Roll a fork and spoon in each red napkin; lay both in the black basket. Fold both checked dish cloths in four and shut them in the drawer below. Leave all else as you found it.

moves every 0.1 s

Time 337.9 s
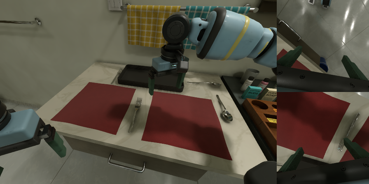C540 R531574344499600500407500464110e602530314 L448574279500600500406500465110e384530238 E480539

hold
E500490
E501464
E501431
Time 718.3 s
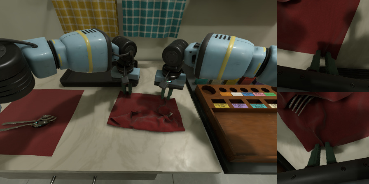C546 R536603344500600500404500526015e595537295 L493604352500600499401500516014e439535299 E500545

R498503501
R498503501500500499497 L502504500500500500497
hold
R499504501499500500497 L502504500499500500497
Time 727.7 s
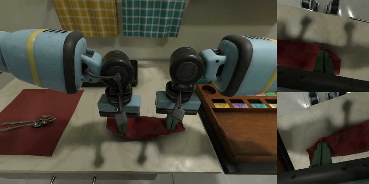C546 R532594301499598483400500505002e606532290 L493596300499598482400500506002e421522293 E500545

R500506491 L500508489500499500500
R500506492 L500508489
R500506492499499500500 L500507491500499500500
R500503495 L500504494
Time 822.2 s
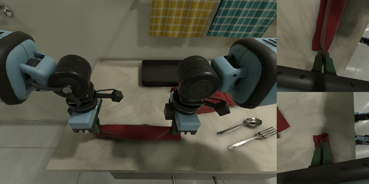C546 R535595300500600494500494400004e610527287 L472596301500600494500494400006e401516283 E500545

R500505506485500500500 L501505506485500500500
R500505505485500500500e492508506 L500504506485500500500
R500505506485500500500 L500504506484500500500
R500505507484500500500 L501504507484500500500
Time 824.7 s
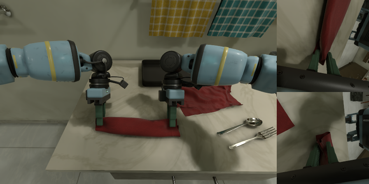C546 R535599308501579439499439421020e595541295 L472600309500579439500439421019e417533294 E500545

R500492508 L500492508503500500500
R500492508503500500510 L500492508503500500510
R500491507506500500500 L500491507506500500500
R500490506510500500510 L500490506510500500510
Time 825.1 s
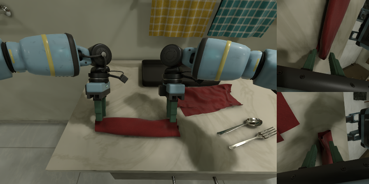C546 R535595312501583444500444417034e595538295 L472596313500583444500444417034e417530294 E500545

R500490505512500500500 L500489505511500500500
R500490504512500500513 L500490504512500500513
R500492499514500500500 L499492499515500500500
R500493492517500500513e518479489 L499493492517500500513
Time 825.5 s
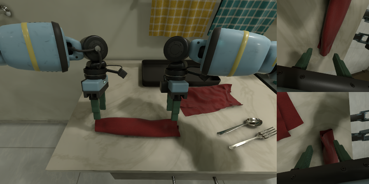C546 R535591313501592461500461408057e600532293 L472592314499592461500461408057e412524290 E500545

R500493487518500500500 L500493488518500500500
R500493488518500501503 L500494487518500500503
R500497490515500500500 L500497489515500499500
R500500492513500500503 L500500491512500499503
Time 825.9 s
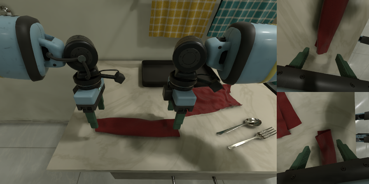C546 R535589308500599486500486401073e607526289 L472590309500599486500486401073e404517285 E500545

R500502492512500500500 L499502492511500500500
R500501492510500500500 L500502492510500500500e495490492
R500501495506500500500e501494497 L500501495506500500500
hold
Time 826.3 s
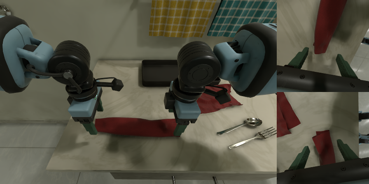C546 R535589305500600501500501400076e609523286 L472590306500600500500500400076e402513282 E500545

hold
R500500500 L500500500500500500500
hold
hold
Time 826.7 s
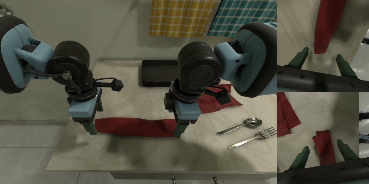C546 R535589305500600501500501400076e609522286 L472590306500600500500500400076e402513281 E500545

hold
R501513502500500500503 L502513505500500500494
R502525503 L504525509500500500493
R502526503 L504526507
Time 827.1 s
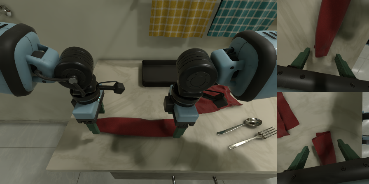C546 R535595305500600501500501400079e609525287 L473595308500600500500500400069e403516284 E500545

R501518502 L502518503
R500514500 L500514500
R500514500 L499513500
R500509500e498500501 L500509501
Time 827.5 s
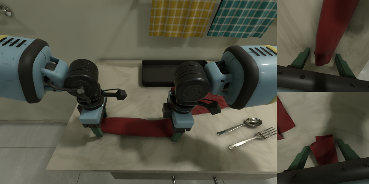C546 R536602306500600501500501400079e609530288 L473602309500600500500500400069e405520286 E500545

Re499497500
hold
R500500500
hold
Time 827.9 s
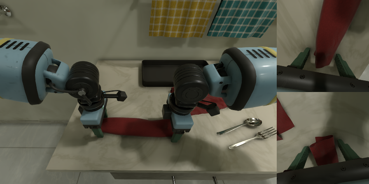C546 R536603306500600501500501400079e609529288 L473603309500600500500500400069e405520286 E500545

R500501500 L500501500
R500501500 L500502500
R500502500 L500502500
R500502500 L500502500
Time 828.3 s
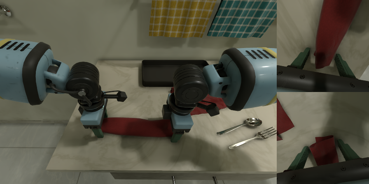C546 R536603306500600501500501400078e609529288 L473604309500600500500500400069e405521286 E500545

R500503500
R500503500500500500489 L500503500500500500490
R500502500 L500502500
hold
hold
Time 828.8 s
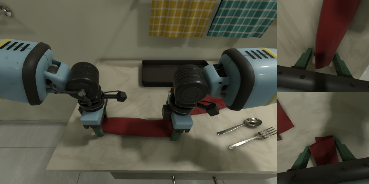C546 R535603306500600500500500400068e609530288 L473604309500600500500500400059e405521286 E500545

R500502501500500500490 L500502500500500500492
hold
R500502500501500500490 L500501500500500500490
hold
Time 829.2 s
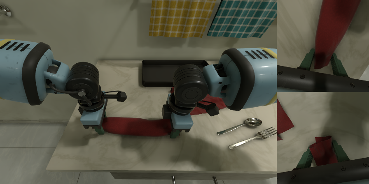C546 R535603306500600500500500400047e609530288 L473604309500600500500500400041e405521286 E500545

L500502501
R500501501500500499497
hold
R500502502
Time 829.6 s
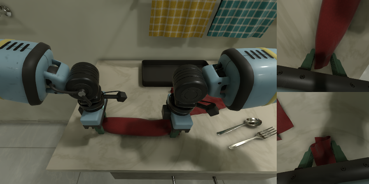C546 R535603306501600500500500400045e608529289 L473604309500600500500500400041e405521286 E500545

R500502501500501500490 L500502501500500500490
R500502501500501500490 L500502501500500500490
hold
L500502501500500500503
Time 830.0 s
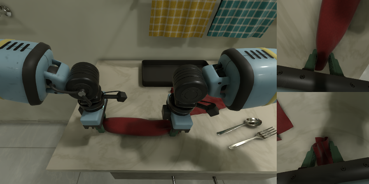C546 R535603306501600500500500400034e608530289 L473604309500600500500500400030e405521286 E500545

R500502502501500500490 L500501501500500500492
R500501501500500500490 L500501502500500500490
L500502501
R500502501
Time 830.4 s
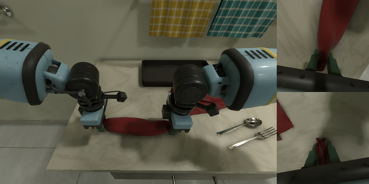C546 R535603306500600500500500400025e608530288 L473604308500600500499500400023e405521286 E500545

R500502501500500500490 L500502501500500500491
L500501501500500500490
L499502501
L499502501500500500503
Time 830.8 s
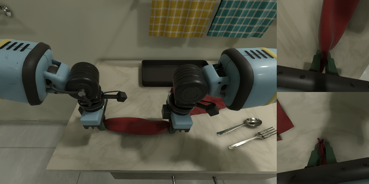C546 R535603306500600500500500400015e608530288 L473604309500600500499500400013e405521286 E500545

R500501500500500500493 L500502501500500500494
R500501500500500500492 L500502501500500500492
R501502501 L500502500500500500495
hold
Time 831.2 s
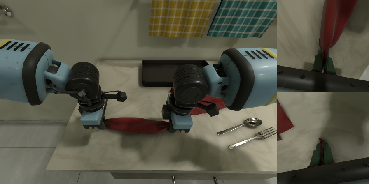C546 R535603306500600500500500400007e609530288 L473604309500600500500500400005e405521286 E500545

hold
hold
hold
L500502500500500500490
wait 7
R500501501
hold
R500502501
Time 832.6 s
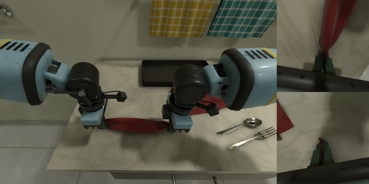C546 R535603306500600500500500400007e608530288 L473604309500600500500500400004e405521286 E500545

L500501501
hold
L500502501
hold
hold
hold
R500501501
hold
R500502501
hold
L500501501
hold
L500502501
hold
R500501501
hold
R500502501
hold
hold
hold
hold
hold
hold
R500501501 L500501501
hold
R500502501 L500502501
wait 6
R500501501
L500501500
R500502501
hold
L500502501
hold
hold
hold
R500501501500500500496
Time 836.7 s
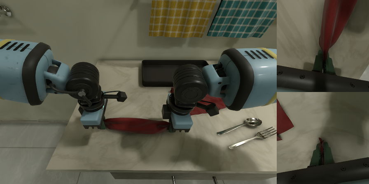C546 R535603306500600500500500400007e608530288 L473604309500600500500500400005e405521286 E500545

R500500501500500500506
hold
R500499500
R500499500500500500494
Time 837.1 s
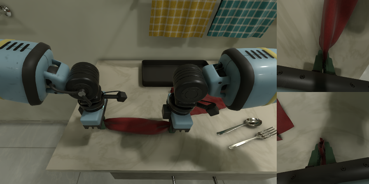C546 R535603306500600500500500400013e609530288 L473604309500600500500500400004e405521286 E500545

R500500500500500500493
hold
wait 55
R501496501 L499497500
R501492501 L499493500
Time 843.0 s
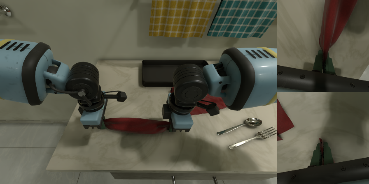C546 R536603306500600500500500400006e609529288 L473603308500600500500500400004e404521286 E500545

R500489501 L500489500500500501500
R500489500 L500488499
R501487501 L500487499
R500485501 L499485499
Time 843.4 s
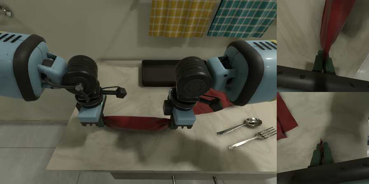C546 R536598306500600500500500400006e609527287 L473598308499600500500500400004e404518285 E500545

R500485501 L499484499
R501485500 L499485499
R501485500 L500485499
R500486501 L500486499
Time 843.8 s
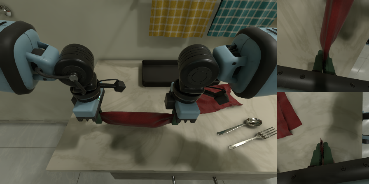C546 R536591306500600500500500400006e610524286 L473592308500600500500500400004e403516283 E500545

R500491501 L499492500
hold
L500500500
hold
hold
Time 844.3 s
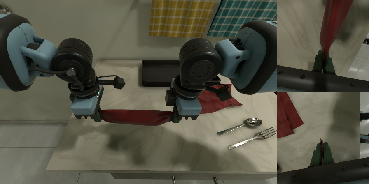C546 R536589307500600500500500400006e610524286 L473589308499600500500500400004e403515283 E500545

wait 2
B500499500
hold
B500499500
B500498500
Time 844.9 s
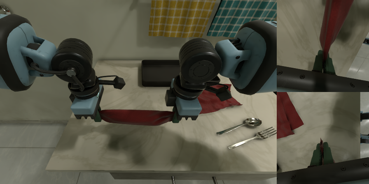C546 R536589307500600500500500400006e610524286 L473589308499600500500500400004e403515283 E500545

B501498500
B501497500
B500497500
B500497500
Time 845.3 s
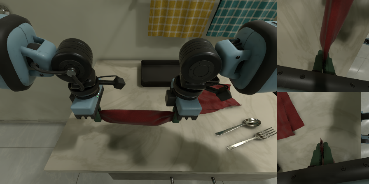C546 R536589307500600500500500400006e610524286 L473590308499600500500500400004e403515282 E500545

B500497500
B501496500
B501496500
B501496500
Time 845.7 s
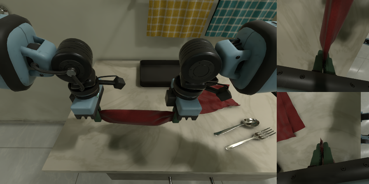C546 R536589307500600500500500400006e610524286 L473590308499600500500500400004e403515283 E500545

B500496500
B500495500
B501495500
B501495500
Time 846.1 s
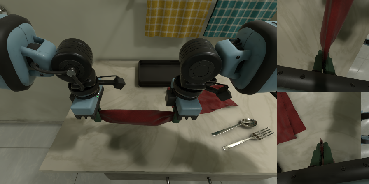C546 R536589307500600500500500400006e610524286 L473589308499600500500500400004e403515283 E500545

R500500500 B501495500
B501495500
B501495500
B500494500
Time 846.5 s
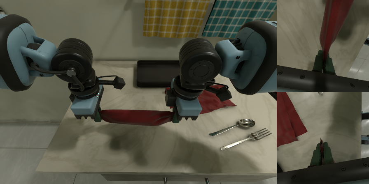C546 R536589307500600500500500400006e610524286 L473589308499600500500500400004e403515283 E500545

B500494500
B501495500
B501495500
B501495500
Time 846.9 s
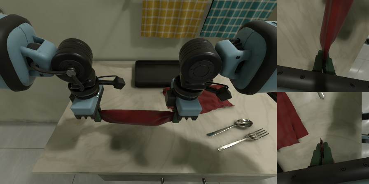C546 R536589307500600500500500400006e610524286 L473590308499600500500500400004e403515283 E500545

B501495500
B501495500
B500495500
B500495500
